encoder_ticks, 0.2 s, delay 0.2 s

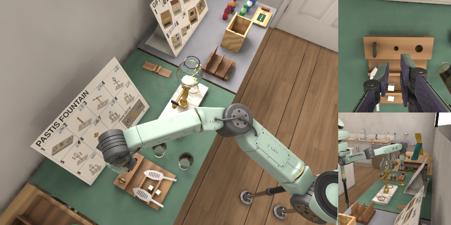R joints 25 107 -89 66 -74 98 51, 838 101 135, -1 0 -100, -15 -99 0, 16. Torso joints 618. Base. Camera 668 232 961, 11 -42 -90, -94 -34 4
2329,3268,1033,2794,1202,3163,2624,16,618,0,0,2048

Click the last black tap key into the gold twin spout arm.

2268,3238,1007,2755,1180,3132,2633,16,618,0,0,2048
